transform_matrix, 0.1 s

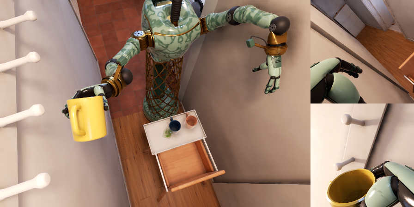R 517 -424 1569, 85 -9 51, -15 -99 6, 75, tips 12 -6 105, 17 86 105, 3 79 106. L 503 185 1374, 0 0 -100, -100 0 0, 81, tips 13 10 103, 18 -89 104, 3 -90 105. Camera 717 -322 1974, -37 13 -92, 30 95 2
right matrix: -0.502 -0.146 0.852 0.517 0.128 -0.987 -0.093 -0.424 0.855 0.062 0.515 1.569; gripper: 0.075; thumb: 0.012 -0.006 0.105; index: 0.017 0.086 0.105; middle: 0.003 0.079 0.106
left matrix: 0.000 -1.000 -0.003 0.503 -1.000 0.000 0.001 0.185 -0.001 0.003 -1.000 1.374; gripper: 0.081; thumb: 0.013 0.010 0.103; index: 0.018 -0.089 0.104; middle: 0.003 -0.090 0.105

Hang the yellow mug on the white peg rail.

right matrix: -0.507 -0.146 0.849 0.516 0.124 -0.988 -0.096 -0.425 0.853 0.057 0.519 1.571; gripper: 0.060; thumb: 0.017 0.035 0.105; index: 0.017 0.068 0.108; middle: 0.004 0.065 0.104
left matrix: 0.000 -1.000 -0.004 0.502 -1.000 0.000 0.002 0.185 -0.002 0.004 -1.000 1.374
